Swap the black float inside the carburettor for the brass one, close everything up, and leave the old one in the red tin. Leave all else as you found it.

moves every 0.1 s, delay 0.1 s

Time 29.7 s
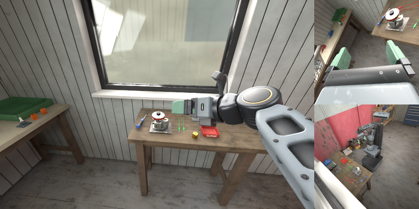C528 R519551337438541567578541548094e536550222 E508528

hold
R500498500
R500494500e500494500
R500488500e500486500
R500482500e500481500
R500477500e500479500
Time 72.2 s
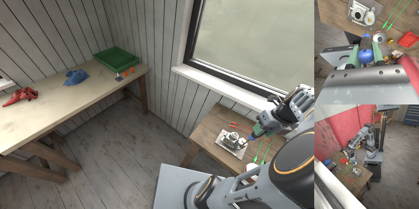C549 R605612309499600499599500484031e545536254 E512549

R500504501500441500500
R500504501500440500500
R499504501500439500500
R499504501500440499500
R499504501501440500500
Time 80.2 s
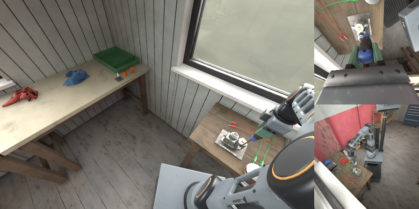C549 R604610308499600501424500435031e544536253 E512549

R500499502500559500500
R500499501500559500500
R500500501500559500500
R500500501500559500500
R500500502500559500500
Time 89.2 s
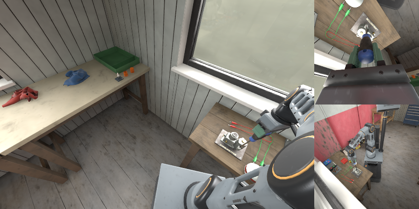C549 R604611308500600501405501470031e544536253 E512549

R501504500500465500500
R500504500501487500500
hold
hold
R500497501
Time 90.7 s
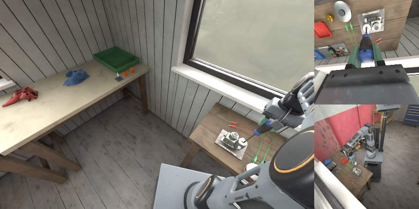C549 R607603313501600500435501576031e546536255 E512549

R509500509500558500500
R509499509501559500500
R509499509501559499500
R509500509500559500500
R509501509500559500500
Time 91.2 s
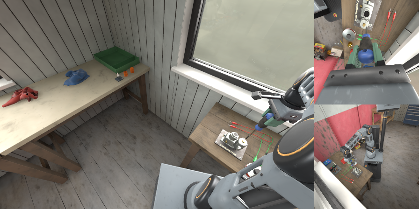C549 R612603318501600499539500592031e551537260 E512549

R509502508500559500500
R508504507500559500500
R505508504500558500500
R502510501500554500500
R501506499500534500500
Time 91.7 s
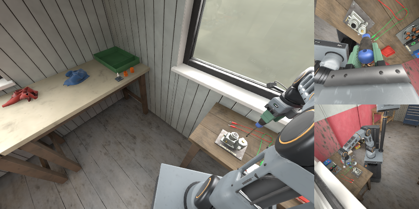C549 R616606321499600499600501506031e556539264 E512549

hold
hold
R499500500500500500500
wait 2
R501503501
R501507501
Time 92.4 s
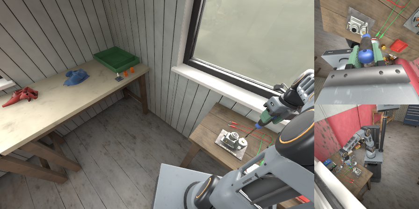C549 R616607321499600499599501486031e556539265 E512549

R501509501
R500509500
R500508500
R500507500
hold
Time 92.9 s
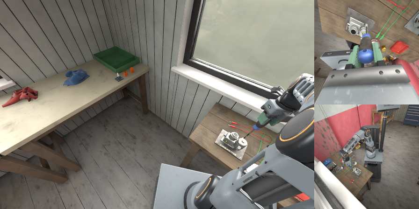C549 R617612321499600499599501486031e557539266 E512549

hold
R500503501500476500500
R500504501500451499500
R500504501500442499500
R500504501500440500500
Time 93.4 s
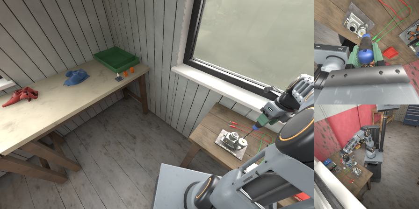C549 R616612321499600499598501521031e558539266 E512549

R500504501500440500500
R499504501501440499500
R499503500501440499500
R500503501500440500500
R500503500500440500500
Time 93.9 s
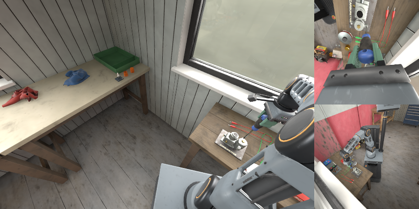C549 R616612322501600499523501597031e557539266 E512549

R500503500501440500500
R500503499501440500500
R500503500501440500500
R500503499501441499500
R500503499501441500500
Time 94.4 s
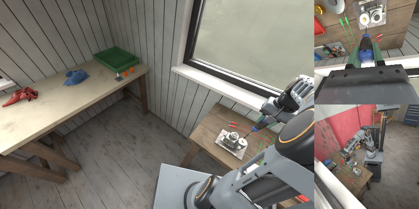C549 R615612321500600500422501562031e556539265 E512549

R501503500501440500500
R501503500501441500500
R501503500501440500500
R501503500501440500500
R501503501501441500500
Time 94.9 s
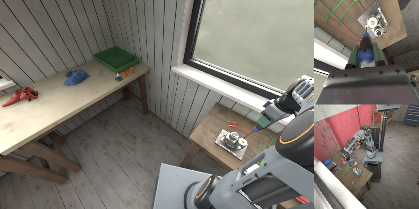C549 R616612320500600501410500457031e556539265 E512549

R501503501500440500500
R502503501501440500500
R502502501501445500500
R501498501501465500500
R500493501501491500500
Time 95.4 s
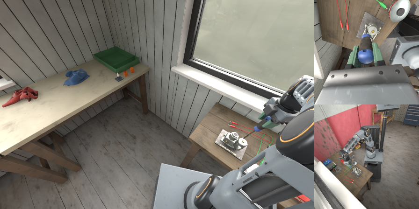C549 R616612321499600500497500400031e557539265 E512549

R499493500501523499500
R499497499500547500500
R499499500500557500500
R499499500500558500500
R499500500500559500500
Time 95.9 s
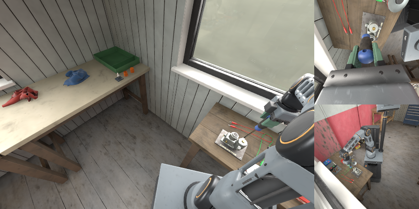C549 R616610320499600501452501413031e556539264 E512549

R499500501500559500500
R499500501500559500500
R499500501500559500500
R499500501500559501500
R500500502500559501500
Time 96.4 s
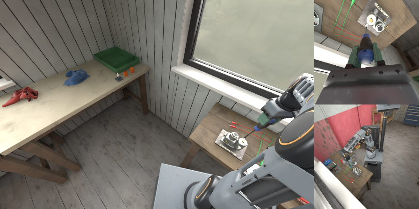C549 R616610321501600501400501506031e555538264 E512549

R500500501500559500500
R500500501500559500500
R501499501501559500500
R501499501500559500500
R501500501500559500500
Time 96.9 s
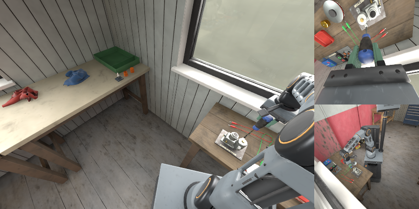C549 R616610322501600500462500592031e556539265 E512549

R501500501500559500500
R502500500500559500500
R502500499500559500500
R501500499500559500500
R501500499500559500500
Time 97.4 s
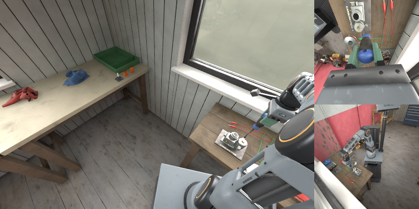C549 R616610322500600499567501575031e557539265 E512549

R501500499500559500500
R501500499500555500500
R500505500500534500500
R499509500
R499507500
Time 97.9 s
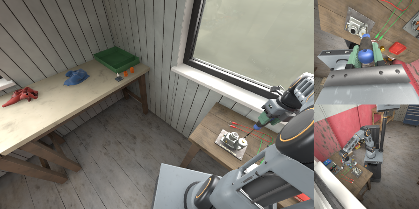C549 R617611321499600499599501488031e557539266 E512549

R500503500
R500503500500500500500
hold
R500503501500496500500
R500503501500475500500
R500504502500452500500
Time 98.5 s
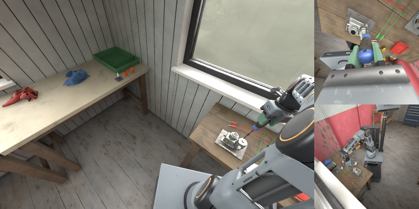C549 R617612321499600499599501488031e558539266 E512549

R500504502500442500500
R500504501500440499500
R499504501501440499500
R500504500501439499500
R500504501500439499500
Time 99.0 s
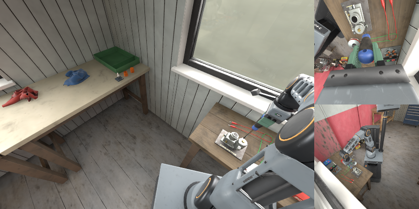C549 R616612322500600499563501578031e557539266 E512549

R500504501500440499500
R500504500501440499500
R500504500501439499500
R501504500501439499500
R501504500501439499500
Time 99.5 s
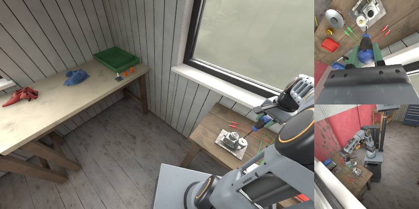C549 R615612322500600499457501590031e557539265 E512549

R501504500501440499500
R501504500501440499500
R501504500501440500500
R502504500501440500500
R501504500501440500500
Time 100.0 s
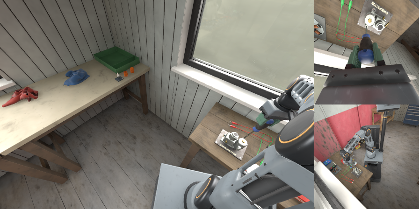C549 R616612321500600500400500500031e556539265 E512549

R501504500501440500500
R501504501501440500500
R502504501501439500500
R502504501501440500500
R501503501501444500500
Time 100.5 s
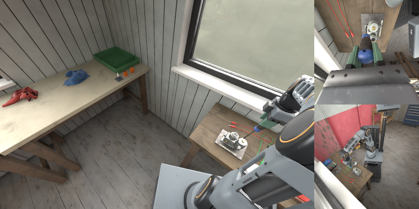C549 R616612321499600500456499410031e557539265 E512549

R501499501501464500500
R500494501501491500500
R500493500501522500500
R499497500501546500500
R499500500500557500500
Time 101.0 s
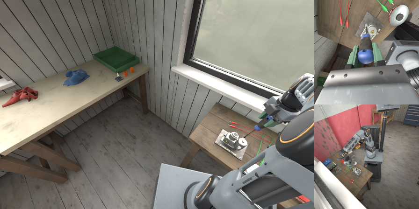C549 R616610321499600501493500400031e556539265 E512549

R499499500500559500500
R499499500500559500500
R499500501500560500500
R499500501500559500500
R499500501500559500500
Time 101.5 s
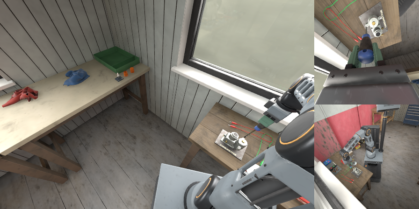C549 R616610321500600501408501462031e556539264 E512549

R499500501500559501500
R499500501500559501500
R500500501500559500500
R501500501500559500500
R501500502500560500500
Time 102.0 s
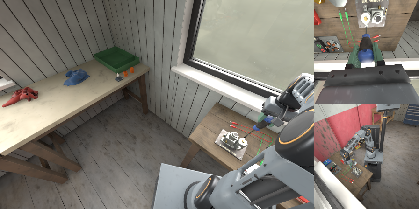C549 R615610321501600500425501566031e556539264 E512549

R501499501500559500500
R501499500500558500500
R501500500500559500500
R501500500500559500500
R501500500500559499500
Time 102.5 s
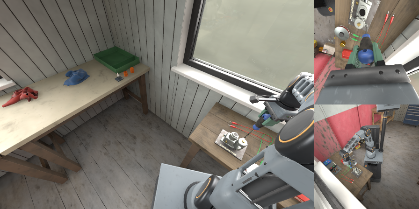C549 R616610322500600499528501596031e556539265 E512549

R502500500500559499500
R501500500501560500500
R501500499501559500500
R501500498500555500500
R500505499500534500500
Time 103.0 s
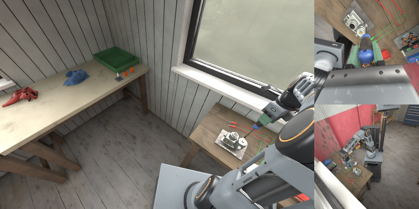C549 R617610322500600499599500516031e557539265 E512549

R500509500500512500500
R500507500
hold
hold
R500504501500475500500
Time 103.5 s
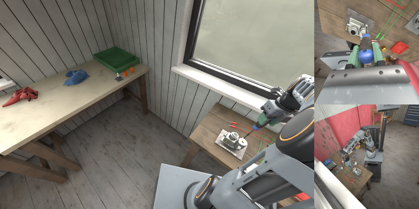C549 R617612321499600499599501486031e558539266 E512549

R500504502500450499500
R500504502500440499500
R500504501500439499500
R500504501500440499500
R500504501500440499500
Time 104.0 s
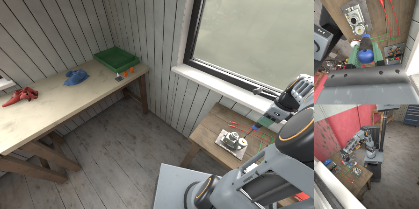C549 R616612322500600499571501571031e558539266 E512549

R500504501500440499500
R500504500501440499500
R500504500501440499500
R500504500501440499500
R501504500501440499500
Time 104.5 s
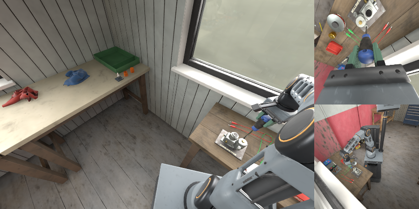C549 R616612322500600499468501595031e557539266 E512549

R501504500501439499500
R501504500501440499500
R501504500501440499500
R501504500502440499500
R501504500502440499500
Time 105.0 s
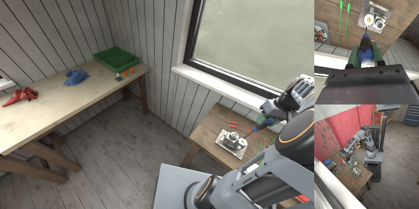C549 R616612321500600500401500512031e557539265 E512549

R502504500501439499500
R502504501501440500500
R502504501501440500500
R501504501501440500500
R501504501501439500500
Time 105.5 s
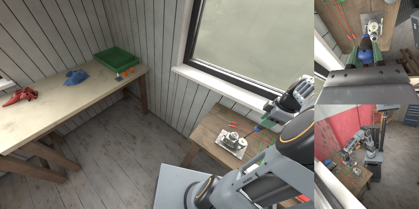C549 R616612321499600500446499416031e557539265 E512549

R501503501501444500500
R501499501501464500500
R501494501501491500500
R500494501501522500500
R499497500501547500500
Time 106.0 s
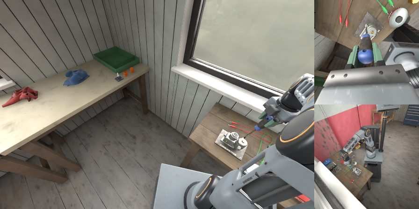C549 R617610321499600500501500400031e557539265 E512549

R499499500500557500500
R499499500500559500500
R498500500500559500500
R498500500500559500500
R499500501500559500500
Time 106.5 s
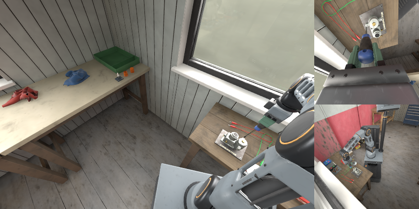C549 R616610321500600501412501452031e556539264 E512549

R499500501500559500500
R500500501500558501500
R500500501500559501500
R500500502500559500500
R500499502500559500500
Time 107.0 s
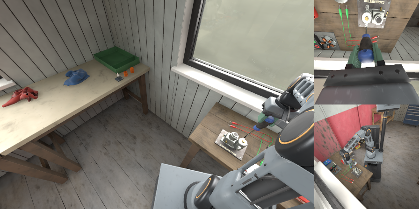C549 R616610321501600500418500558031e556539264 E512549

R501499501500559500500
R501500500500559500500
R501500501500559500500
R501500501500559500500
R502500500500559500500
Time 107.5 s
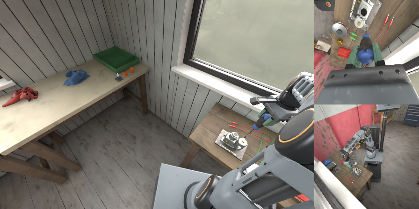C549 R616610322501600499516501599031e556539265 E512549

R502500499500560500500
R501500499500559500500
R501500500500559500500
R501500499500559499500
R500500499500554500500
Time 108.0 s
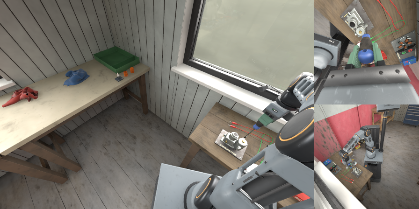C549 R617610322499600499596501527031e557539266 E512549

R500504499500533500500
R500509500500512500500
R500507500
R500504500
hold
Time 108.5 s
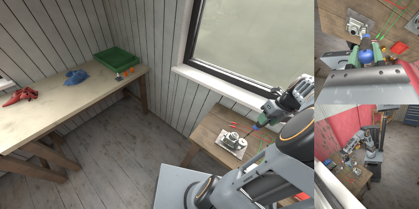C549 R617612321499600499599501486031e558539266 E512549

hold
R500504501500475499500
R500504502500450499500
R500504501500441500500
R500504501500440500500
R499504501500440499500
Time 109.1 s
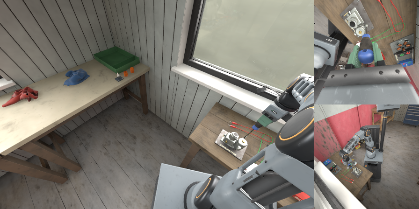C549 R617612322499600499585501553031e558539266 E512549

R499504501500440499500
R500504500501440499500
R500504500501439499500
R500504500501439499500
R501504500501440499500
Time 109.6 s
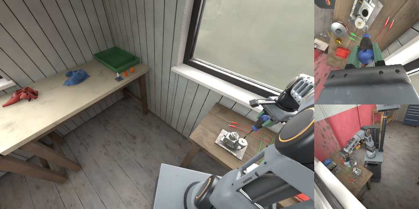C549 R616612322500600499489501599031e557539266 E512549

R501504500501440499500
R501504500501440499500
R501504500501439499500
R501504500501439499500
R501504500502440499500
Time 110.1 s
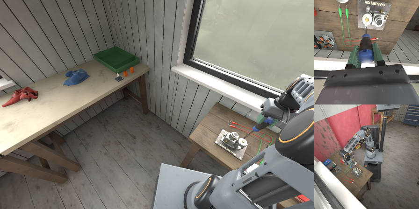C549 R616612321499600500406500533031e557539265 E512549

R501504500502440499500
R502504501502440499500
R502504501501439499500
R502504501501440499500
R502504501502440500500
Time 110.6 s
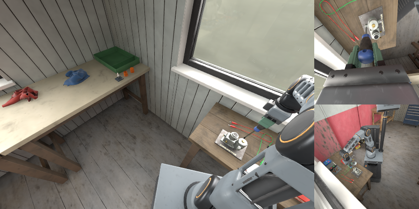C549 R616612320499600500429499430031e557539265 E512549

R502504502501440500500
R501503502501443500500
R500499501501465500500
R500494501502491500500
R500494501501522500500
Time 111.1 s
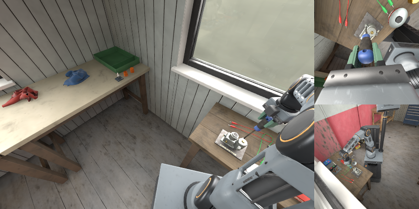C549 R616611321499600499507500400031e557539265 E512549

R499497500500546500500
R499499500500557500500
R499499500500559500500
R499500500500559500500
R499500501500559500500
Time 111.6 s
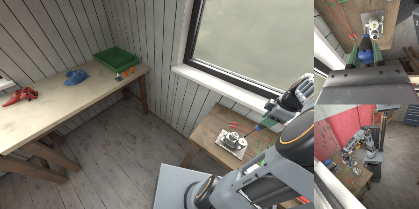C549 R616610321499600501425500433031e556539264 E512549

R499500501500559500500
R499500501500559500500
R499500501500559500500
R499500501500559500500
R500500501500559500500
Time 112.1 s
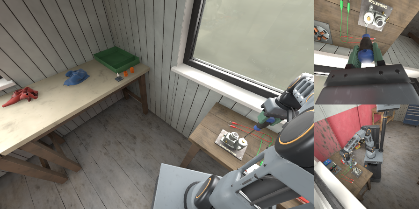C549 R616610321501600501408501538031e556539264 E512549

R501500501500559500500
R501499501501559500500
R501499501501559500500
R501500501500560500500
R501500500500559501500
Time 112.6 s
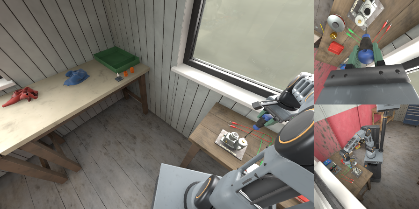C549 R616610322501600500494500600031e556539265 E512549

R502500500500559500500
R502500500500559500500
R501500500500559500500
R501500499500559500500
R501500499500560500500
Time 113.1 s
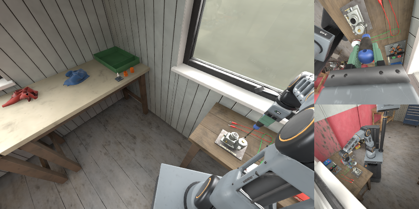C549 R617610322500600499588501548031e557539266 E512549

R500500499500555500500
R500505499500534500500
R500509500
R500507500
R500504500500500499500
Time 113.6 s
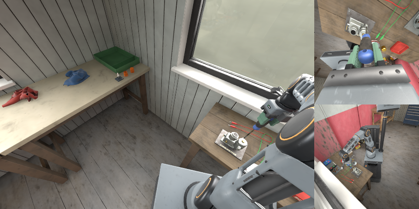C549 R617612322499600499599501486031e558539266 E512549

hold
hold
R500504501500475500500
R500504501500450500500
R500504502500441499500
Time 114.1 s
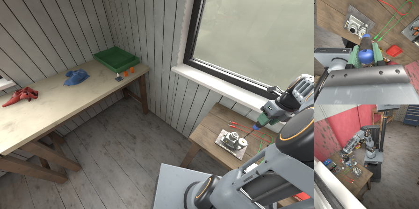C549 R617612322499600499599501511031e558539266 E512549

R500504501500440499500
R500504501500439499500
R500504501501440499500
R500504500501440499500
R500504500501440499500
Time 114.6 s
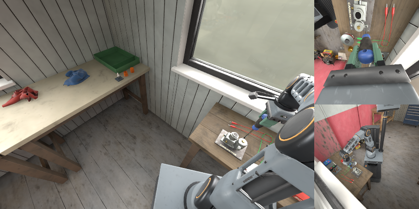C549 R616612322500600499533501594031e557539266 E512549

R500504500501440499500
R500504500501439499500
R500504500501439499500
R501504500501440499500
R501504500501440499500
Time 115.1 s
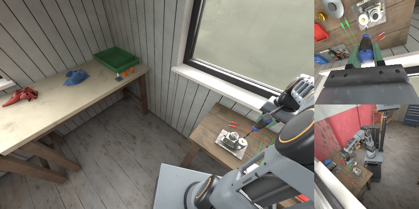C549 R616612321500600499430500571031e557539265 E512549

R501504500501440499500
R501504500501440499500
R501504500502439499500
R502504501502439499500
R502504501501440499500
